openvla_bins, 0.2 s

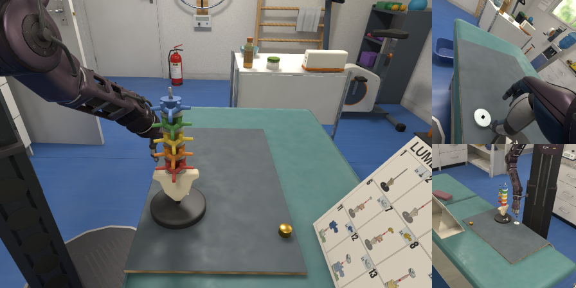R -141 29 756, -6 83 55, 74 -34 58, 29, tips 13 11 104, 13 68 105, 5 37 62, -8 34 55, -18 32 50. Base. Camera 525, 2 -85 -53

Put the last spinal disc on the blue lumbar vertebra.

127 143 138 128 130 129 90 128 128 128 128 128 128 128 128 128 128 128 128 128 128 128 128 128 128
